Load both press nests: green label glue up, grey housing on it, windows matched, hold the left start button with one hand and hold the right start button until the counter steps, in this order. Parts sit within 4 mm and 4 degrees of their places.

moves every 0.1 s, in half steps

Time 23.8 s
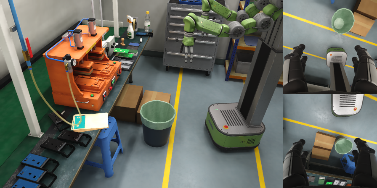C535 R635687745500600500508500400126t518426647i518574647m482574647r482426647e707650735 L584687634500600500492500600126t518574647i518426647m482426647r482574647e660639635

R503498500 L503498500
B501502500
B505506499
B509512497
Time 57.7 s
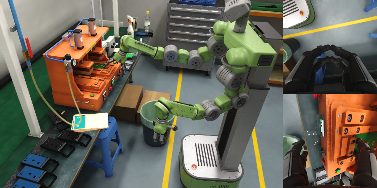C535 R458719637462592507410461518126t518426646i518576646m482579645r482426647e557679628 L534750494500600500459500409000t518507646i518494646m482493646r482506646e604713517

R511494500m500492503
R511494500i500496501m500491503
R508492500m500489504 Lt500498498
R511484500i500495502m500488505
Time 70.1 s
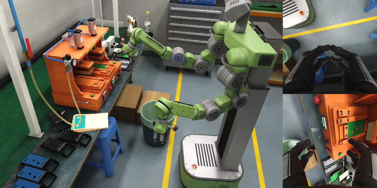C535 R472702639451587511421451536097t518443646i518556647m482555646r482444646e569683627 L534750494500600500459500409000t518507646i518495646m482494646r482507646e604713517

R546502571470558524500t500505500i500488500m500488500r500512500
R539520586461566524500t500506500i500488500m500488500r500512500
R535528591457568525500t500508500i500489500m500488500r500512500
R534532592456568527500t500508500i500488500m500488500r500512500
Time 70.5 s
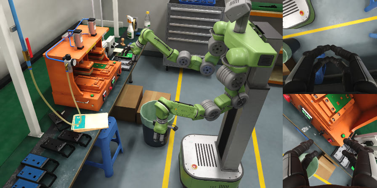C535 R480706658441580513460457581075t518451646i518542647m482541647r482458647e582692633 L534750494500600500459500409000t518507646i518494646m482494646r482507646e604713517

R534532592454566528500t500509500i500488500m500488500r500512500
R534532592451564528500t500509500i500488500m500488500r500512500 Lm500503498
R531532592450562530500t500509500i500488500m500488500r500512500 Lr500497498
R528534592449560528500t500511500i500488500m500488500r500512500
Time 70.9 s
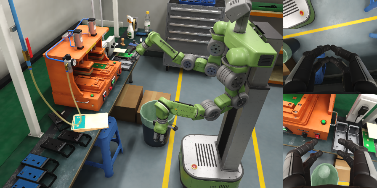C535 R486712676432572515505485599053t518461646i518529647m482529647r482471647e592701639 L534750494499600500459500409000t518507646i518495646m482493645r482506646e604713517

R528534592447558530500t500512500i500488500m500488500r500512500 Lm500503499
R528536592444556530500t500512500i500494500m500495500r500505500 Lr500497499
R526536593443554531500t500512500i500495500m500495500r500505500
R526536593442552533500i500499500m500499500r500501500e513510512 Lt500503501i500499501m500496501r500504501e496508499
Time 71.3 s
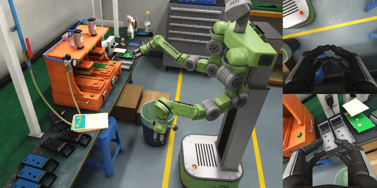C535 R492721699423561517547537580025t518478647i518519647m482518647r482481647e599706644 L534750494499600500459500409000t518508646i518494646m482493646r482507646e603713517

R524538594439548533500t500505498i500488496m500488496r500512496 Lt500500501m500499501r500501501
R524536594439546533500t500501500i500499500m500499500r500502500
R521536594437544532500t500502500i500497499m500497499r500503499 Lt500497500
R518538591436542533500t500509497i500490496m500490496r500510496 Lt500501500i500501499m500499500r500501500
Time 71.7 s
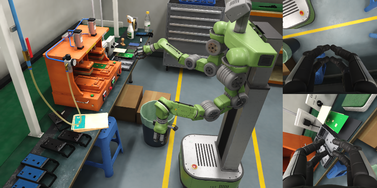C535 R496728717416551518554575539018t518480646i518514646m482514646r482486646e602707652 L534750494499600500459500409000t518508647i518493647m482492646r482508646e603714517

R517534584442538530500t500503501i500503501m500503501r500497501 Lt500491495i500515492m500513493r500487493
R515530572450530524500t500502499i500497499m500498499r500502499 Lt500482489i500528482m500526484r500474484
R511520549464520518500t500497502i500508503m500508503r500492503 Lt500480488i500529481m500527483r500473483
R507510528478512512500 Lt500488494i500519490m500517491r500483491
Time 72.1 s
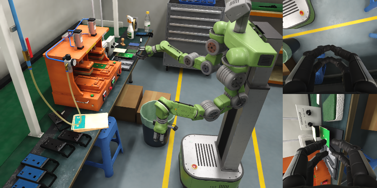C535 R499735734411541520541591493013t518484646i518514646m482513646r482486645e602708660 L534750495499600500459500409000t518506645i518496645m482495644r482505644e603714517

R503502511492506506500 Lt500496498i500509496m500507497r500493497
Lt500501499i500501499m500499500r500501500
Lt500501499i500501499r500501500
R501496499500500500500
R501498499
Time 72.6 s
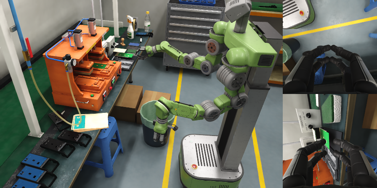C535 R499736735411541521539591490018t518483647i518517647m482516647r482483647e602708661 L534750494499600500459500409000t518509645i518495645m482493645r482507645e603714517

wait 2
Lt500498500i500502500r500498500
Lm500502500
hold
Li500503499r500498499
Lt500498499
hold
Lm500503499r500498499
hold
R500496497
Lr500497499
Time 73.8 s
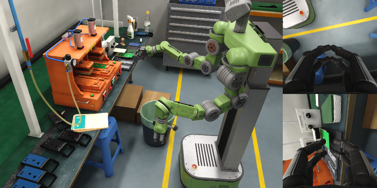C535 R499736735411541521539591490018t518483647i518517647m482517647r482483647e602708661 L534750494499600500459500409000t518509645i518495646m482493645r482507645e603714517

hold
hold
R494500500 Lt500497499
R483504501 Lm500503499
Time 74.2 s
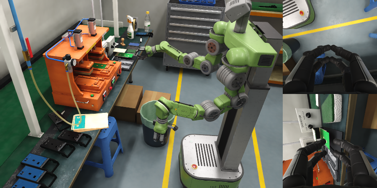C535 R498736735411541521539591490018t518483647i518517647m482517647r482483647e601707661 L534750494499600500459500409000t518508645i518495646m482493645r482507645e603714517

R470506502 Li500504498
R463510504
R462510505 Li500504499
R466508504 Li500503499
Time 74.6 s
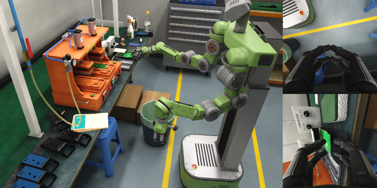C535 R490738736411541520539591490018t518483647i518517647m482517647r482483647e596706664 L534750494499600500459500409000t518508645i518495646m482493645r482507645e603714517

R479504502
R490502499
Ri500501500
hold
Rm500501500 Lr500496499
hold
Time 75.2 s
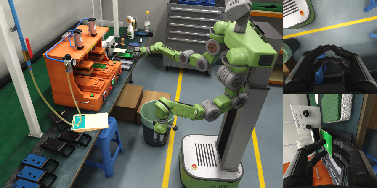C535 R487738737411541521540591490017t518483647i518516646m482516646r482483647e593705666 L534750494499600500459500409000t518508645i518495646m482493646r482506646e603714517

Rt500503500i500498500m500498500r500503500 Lm500504499
Rt500505500i500496500m500496500r500505500
Rt500505500m500496500r500505500 Lm500504499
Rt500505500i500496500m500496500r500505500
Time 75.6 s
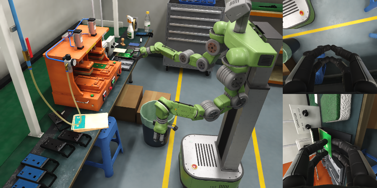C535 R487739736411541521540591490008t518488647i518512646m482512646r482488647e593705666 L534750494500600500459500409000t518508645i518495646m482493646r482506646e603714517

Rt500505500i500496500m500496500r500505500
Rt500505500i500496500m500496500r500505500
Rt500505500i500496500m500495500r500505500
Rt500504500i500496500m500495500r500505500
